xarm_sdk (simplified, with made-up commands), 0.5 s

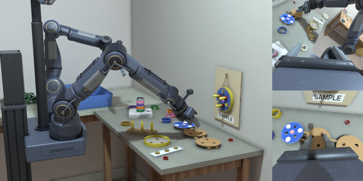R 648 -333 65, 67 19 -72, 28 -96 0, 40. L 371 37 289, 2 -80 -60, -86 -33 40, 110. Base. Camera -172 -1765 579, 34 92 -21, 94 -35 -1
right.set_servo_cartesian([647.8, -332.8, 65.1, 179.9, -43.9, 16.3])
right.set_gripper_position(310)
left.set_servo_cartesian([371.0, 37.2, 288.7, 146.1, -43.7, -44.3])
left.set_gripper_position(850)
base.move(0.0, 0.0, 0.0)

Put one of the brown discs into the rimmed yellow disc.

right.set_servo_cartesian([661.1, -328.5, 52.6, 179.9, -43.9, 16.3])
left.set_servo_cartesian([371.1, 37.1, 288.7, 146.2, -43.8, -44.3])
